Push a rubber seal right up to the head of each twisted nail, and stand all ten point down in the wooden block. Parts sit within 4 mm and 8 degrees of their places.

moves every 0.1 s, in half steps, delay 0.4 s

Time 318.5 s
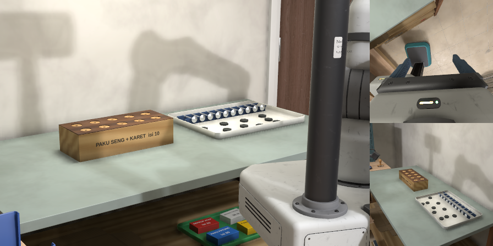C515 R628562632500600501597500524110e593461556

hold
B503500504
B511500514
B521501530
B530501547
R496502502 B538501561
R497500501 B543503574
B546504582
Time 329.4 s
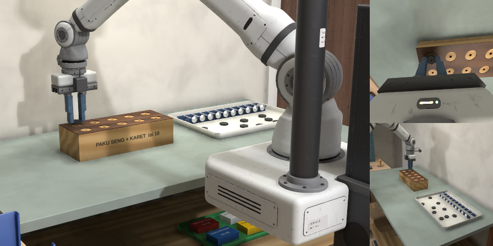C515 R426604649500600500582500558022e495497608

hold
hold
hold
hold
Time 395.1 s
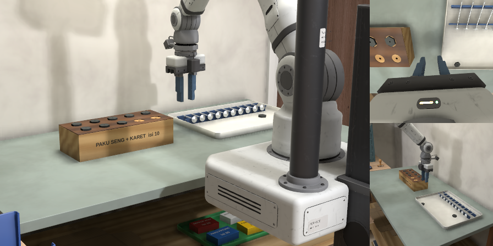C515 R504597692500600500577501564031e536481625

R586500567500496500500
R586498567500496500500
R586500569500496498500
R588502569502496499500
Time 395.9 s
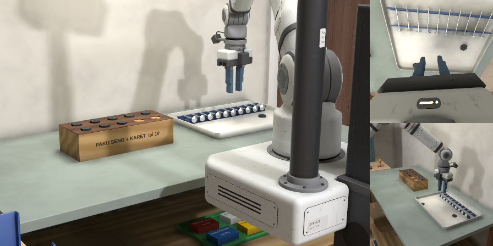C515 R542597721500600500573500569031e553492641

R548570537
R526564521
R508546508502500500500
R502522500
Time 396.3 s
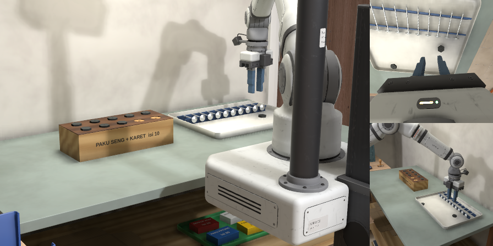C515 R559604734500600499571500571031e561504651

hold
hold
hold
hold
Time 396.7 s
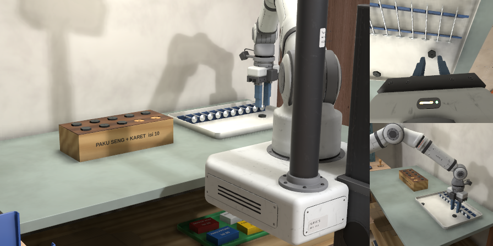C515 R563614737500600500571500571031e563511655

R500508500
R500518502
R499526504
R499528504
R500526502
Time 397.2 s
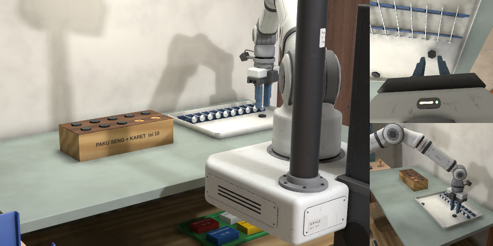C515 R563615737500600500571500571031e563512655

R500518500
R500508500
hold
hold
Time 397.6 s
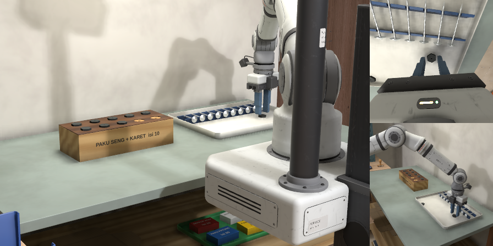C515 R563621738500600500571500571031e563515657

R500500498500500500486
hold
hold
hold
hold
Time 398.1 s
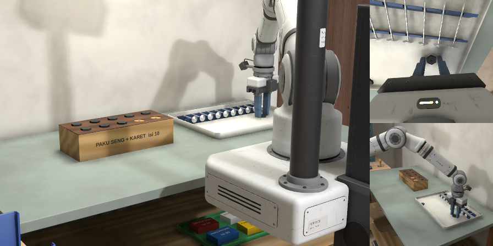C515 R563622738500600500571500571031e563516658

hold
R500482500500500500494
R500462500
R493430494500502500500
R484410488500504500500
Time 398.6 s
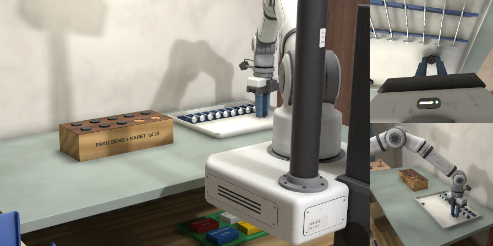C515 R563622738500600500571500571023e563516658

R464408470500504500500
R443424455498504500500
R428452441498504500500
R418476432500504500500
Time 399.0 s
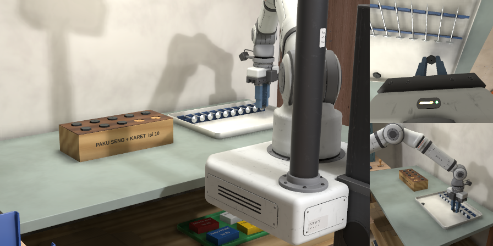C515 R561609737500600501572500570022e562508653

R415492429500504500500
R413498429500504500500
R413500429498504501500
R413500429498504501500
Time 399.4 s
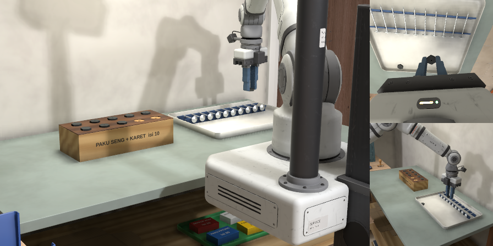C515 R546598725500600501574499567022e555494643

R415500429500504500500
R413500429500504500500
R413498429500504500500
R414498431500504502500
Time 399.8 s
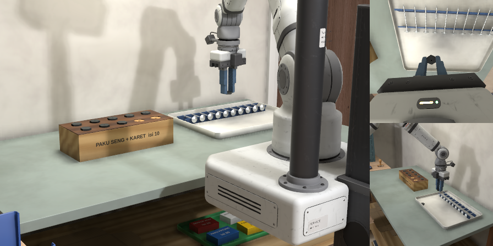C515 R527597709500600500576500565022e546486635

R414500431500504502500
R413500429500504500500
R413500429500504500500
R413498429498504501500
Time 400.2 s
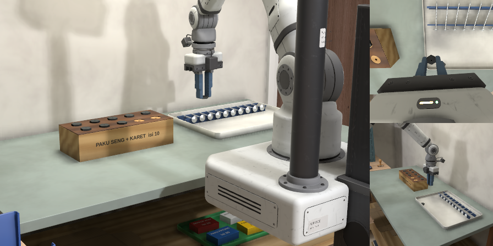C515 R508597694500600501578499563022e537481626

R415500429498504501500
R414500431500504500500
R416502431500504500500
R423504437500504500500
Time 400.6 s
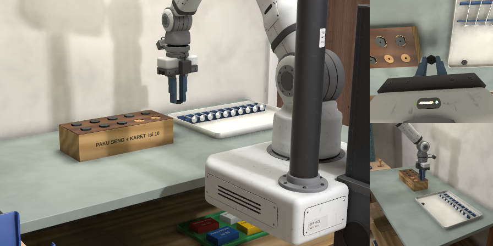C515 R489597679500600500580500560022e529479618

R445514455
R471522476500502502500
R490516491
hold
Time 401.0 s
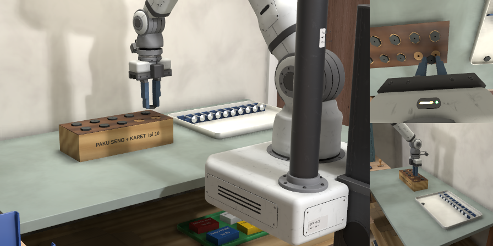C515 R471598664501600501582499558022e520479612

R500500500
R500500500
R500502500
R500510500
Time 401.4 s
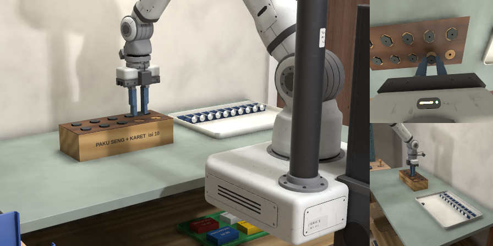C515 R467601661500600500582500557022e517481611

R500518502
R501520504
R501514502
R500508500
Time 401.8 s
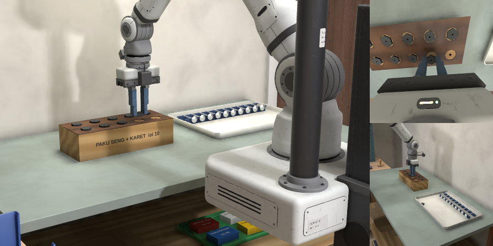C515 R467602661500600500582500557022e517481612

R500502498500500500510
R500500500500500500509
hold
hold
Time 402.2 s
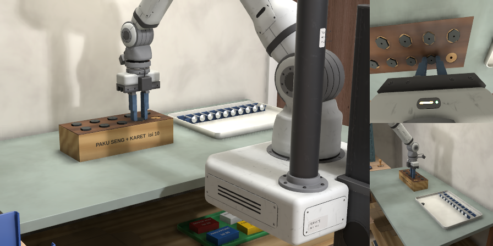C515 R467605661500600500582500557022e516483613

hold
hold
R500484500
R506468501500504500500
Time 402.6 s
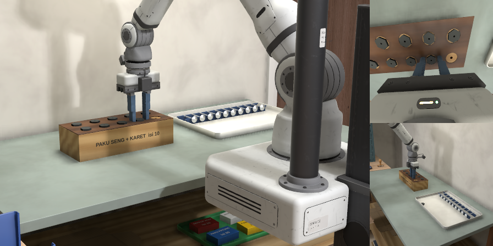C515 R467605661500600500582500557031e516483613

R534462513500508500500
R566466525500510500500
R590480537500510500500
R599492539500510500500
R601500540500510500500
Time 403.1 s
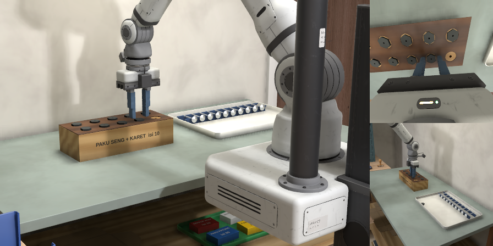C515 R468601662500600500583500555031e519480612

R601500540500510500500
R603500540500512498500
R603498542500512498500
R601500540500510498500
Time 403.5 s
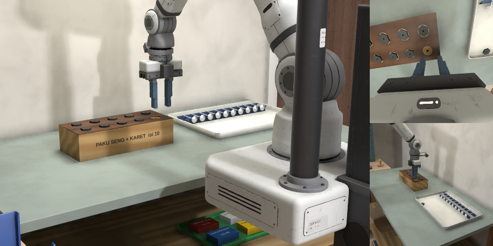C515 R488597669499600500587500549031e530476614

R601504540500510500500
R599514539500512500500
R594530538500510498500
R577554532500506498500
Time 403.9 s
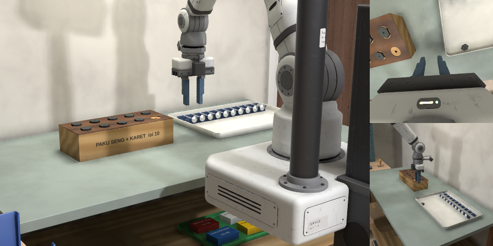C515 R510597678500600500591500541031e540474617

R556572522
R530564514
R511544505
R502522500
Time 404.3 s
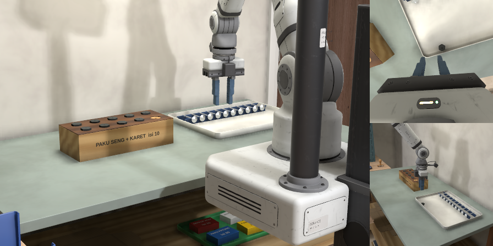C515 R531602687500600500594500534031e548478625

hold
hold
hold
hold
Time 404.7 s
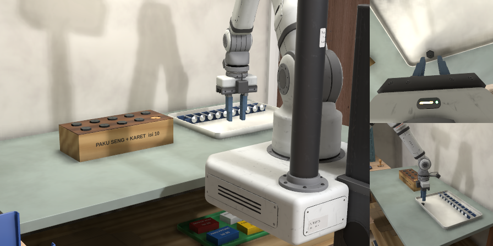C515 R537614689500600500594500534031e549483632

R496508499
R492516500
R494524500
R498526500
R500526500
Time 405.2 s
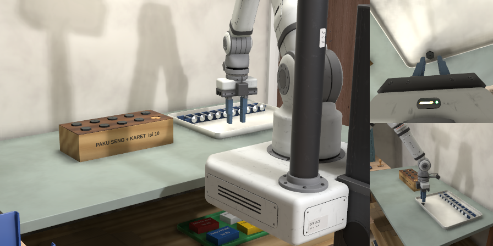C515 R537615689500600500594500534031e549484632

R500522500
R500512500
hold
hold
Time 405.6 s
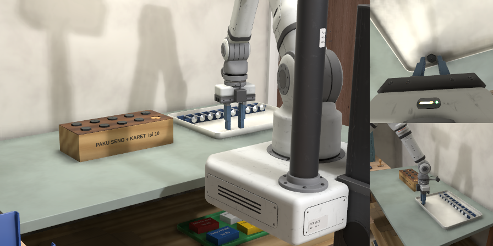C515 R536621689500600500594500534031e547487635

R500500498500500500486
hold
hold
hold
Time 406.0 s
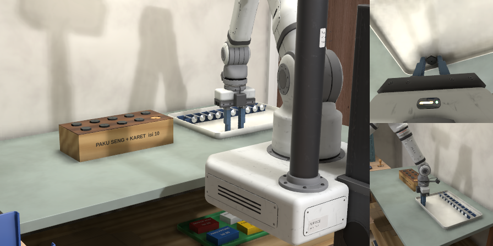C515 R536622689500600500594500534031e547488636

hold
hold
hold
R500500500500500500494
hold
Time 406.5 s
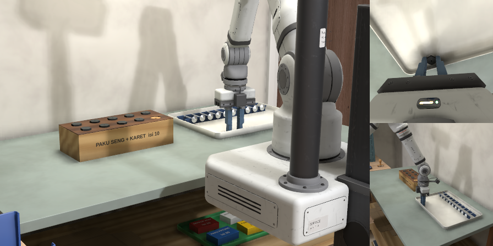C515 R536622689500600500594500534022e547488636

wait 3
R500482500
R500460500
R494430499500496500500
R485410494500492500500
R460410486500490500500
R434426475498490500500
R411452469498488500500
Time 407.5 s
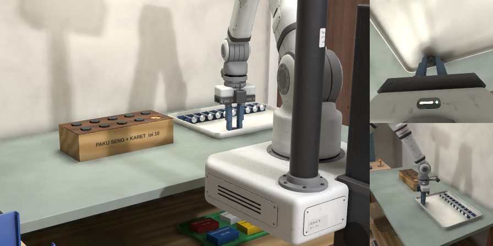C515 R536617689500600500594500534022e548483632

R399476466500488500500
R396494463500488502500
R396498463500488502500
R394500463500488500500
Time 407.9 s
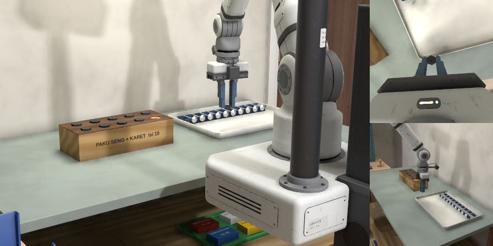C515 R525599685501600500591500541022e544475620

R394500463500488500500
R396502463500488502500
R405506468500488502500
R434516475
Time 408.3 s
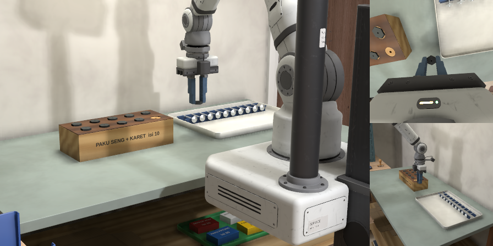C515 R502597678500600500587500549022e534476617

R464522487
R488514497
hold
R500500500
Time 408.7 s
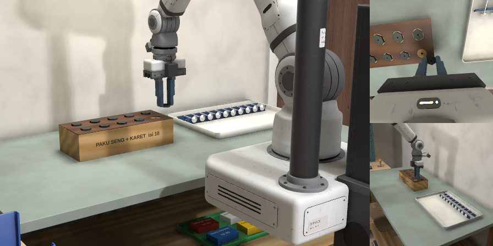C515 R481598670501600500582499557022e524479615

hold
R500502500
R502510500
R502518500
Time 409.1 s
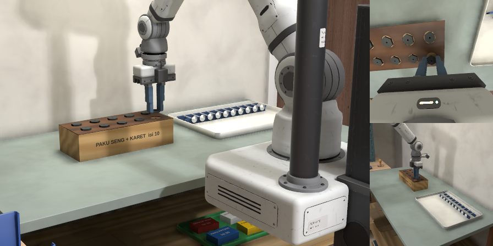C515 R478601669500600500582500557022e522480615

R500520500
R500516500
hold
R502502500500498500510
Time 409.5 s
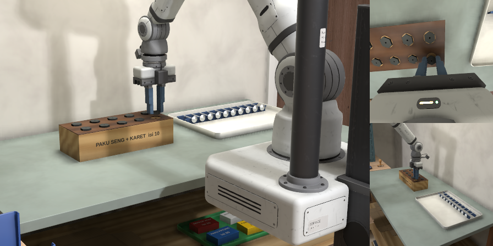C515 R478603669500600500582500557022e522481616

R500502500500500500509
R500502500500500500500
hold
hold
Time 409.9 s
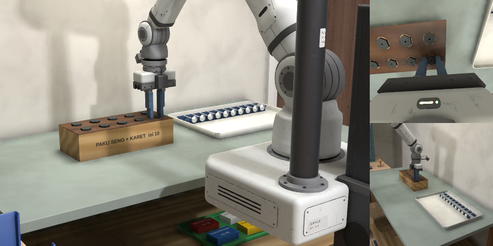C515 R478605669500600500582500557022e521482617

hold
R500486500
R500470500500502500500
R500462500498510500500
R502466500496518499500
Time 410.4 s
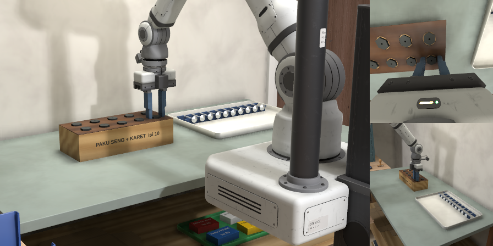C515 R478605669500600500582500557031e521482617

R501474502493526496500
R505478503491534496487
R508482508491536496500
R509486513493536496500
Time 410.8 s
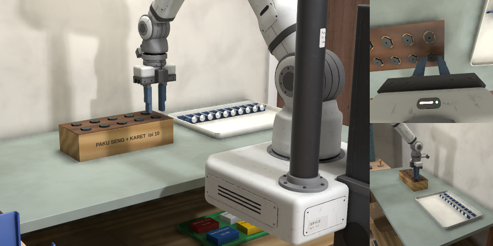C515 R478599669500600499585501553031e523480615

R509492515492536498500
R510496517490538498500
R512498517490538498500
R510500517492536500500
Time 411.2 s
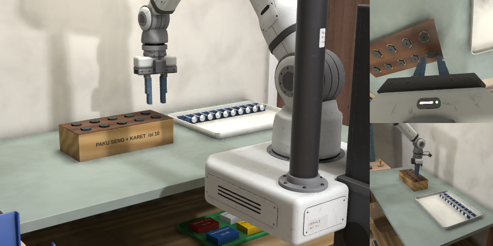C515 R479595671502600493595501531020e524480617

R510500517491536502500
R510500517491536502500
R510500519491536502500
R508500517491536502500
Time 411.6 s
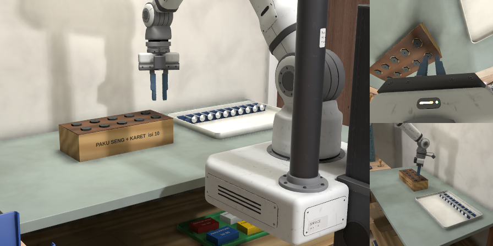C515 R482594674500599485600500503018e525482621

R510500519491536502500
R510500519491536502500
R508500518491536502500
R508500518493536504500
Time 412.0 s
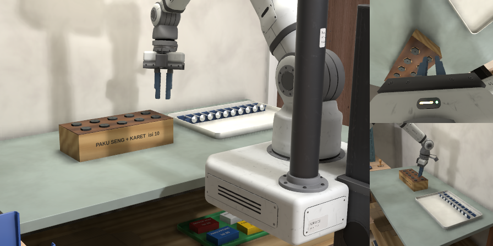C515 R484594678494598480597501476018e528484625

R508500518494536507500
R508502518494536507500
R507502520492538506500
R507502520492538506500
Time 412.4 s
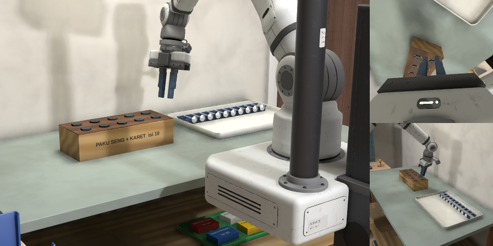C515 R485594682486596476587500450018e530486628

R509502521494536507500
R507502520494536507500
R507502520496536507500
R507502520496536507500
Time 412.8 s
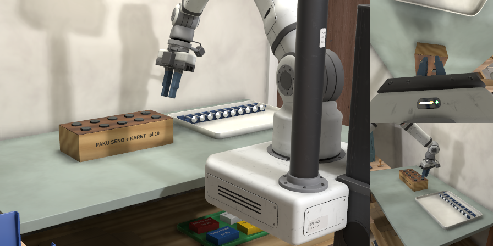C515 R487594687475594476570501428018e534487631

R509502521498536508500
R509502523498536508500
R507502522498536510500
R507504522498538510500
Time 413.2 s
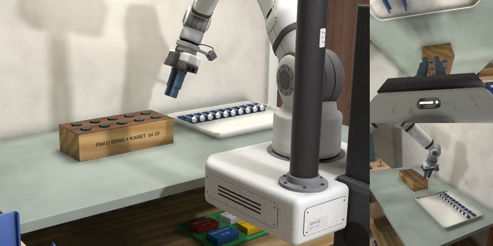C515 R489595691464591481548501412018e538486632

R509504523498538508500
R509504523498536508500
R509504523500536510500
R511504523502536509500
